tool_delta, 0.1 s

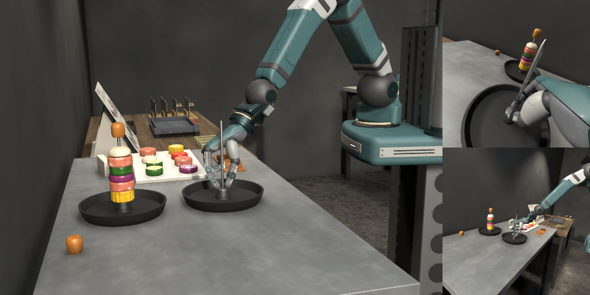R -5 310 1054, 6 92 -39, -99 -1 -17, 1, tips 13 36 123, 16 59 125, 7 44 63. Base. Camera 1200, -1 21 98, 100 3 0

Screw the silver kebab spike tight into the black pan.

R492500514497510510499t504518494i503481492m500500500 B500500500
